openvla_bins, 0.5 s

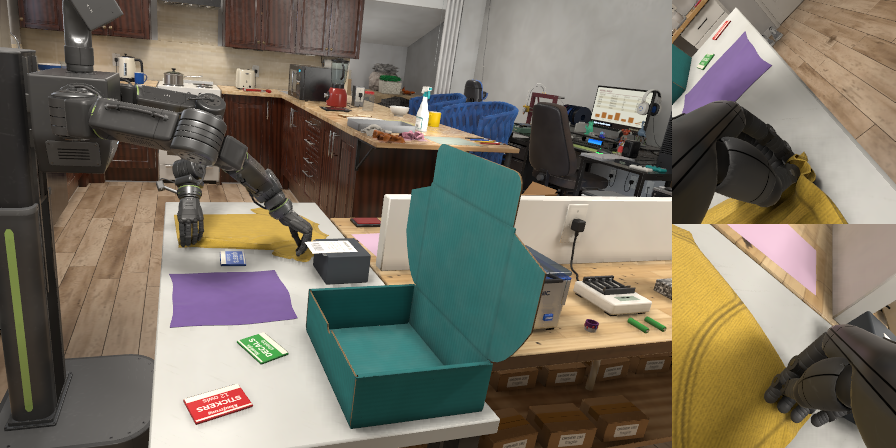R -102 71 1372, -9 95 31, 99 5 13, 0, tips 11 51 100, 18 39 104, 3 39 105, -11 39 102, -23 40 92. L -408 47 1369, -9 95 31, -28 -32 90, 0, tips 15 -39 101, 17 -51 106, 4 -48 105, -10 -43 103, -23 -44 92. Base. Camera 1302, 9 -95 -31

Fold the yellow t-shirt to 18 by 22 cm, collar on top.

128 125 131 128 138 129 14 123 89 148 130 151 138 127 143 134 128 136 128 128 136 128 128 128 128 128 128 128 0 128 128 128 128 128 128 128 128 128 128 128 128 128 128 128 128 128 128
